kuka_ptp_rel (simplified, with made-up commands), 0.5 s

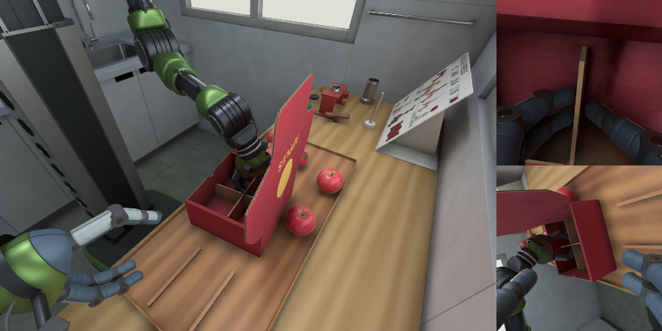R joints 31 18 73 95 -104 92, 574 -268 221, 24 77 -59, -17 -56 -81, 79, tips 0 -49 146, 12 47 147, -12 47 146. L joints -23 19 68 -17 -57 -152, 591 36 43, -10 3 -99, 100 1 -10, 10, tips 0 14 145, 12 -13 147, -12 -13 146. Torso joints 706. Base. Camera 787 -343 528, -35 66 -67, 88 47 1

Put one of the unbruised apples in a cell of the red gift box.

R: GRIP(78.4)
L: PTP_REL {A1 -0.04, A2 -0.51, A3 4.87, A4 0.72, A5 -4.18, A6 -1.40}
L: GRIP(29.6)
L: SET_thumb({thumb_x 0.0, thumb_y 12.9, thumb_z 1.0})
L: SET_index({index_x 0.0, index_y -12.9, index_z 0.0})
L: SET_middle({middle_x 0.0, middle_y -12.4, middle_z 0.0})
